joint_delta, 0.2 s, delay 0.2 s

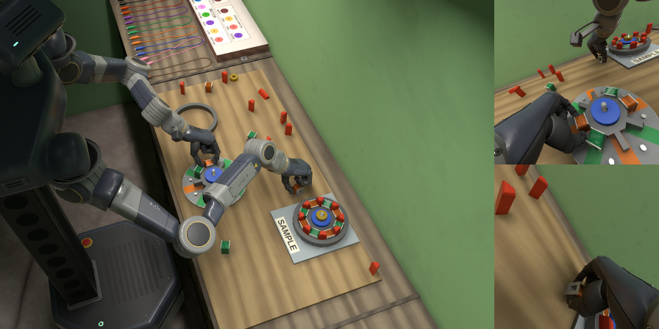R joints 34 65 -78 71 34 -63 23, 656 -217 832, 6 -27 -96, 98 20 0, 11, tips 15 27 124, 15 64 125, 7 44 73, -10 40 65, -21 39 59. L joints 25 51 -90 112 17 -83 89, 425 -41 848, 2 -33 -95, -100 -3 -1, 14, tips 15 -27 124, 16 -68 125, 7 -45 63, -10 -43 56, -22 -42 51. Torso joints 523. Base. Camera 221 -947 2011, 21 58 -79, 94 -34 0

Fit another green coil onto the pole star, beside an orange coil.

R501508489499508505506489t502520494i503482494m500500496r500500496l501500496 L468558598454544416534502t500502500i500500500m500501504r500501503l500501502 B500500500
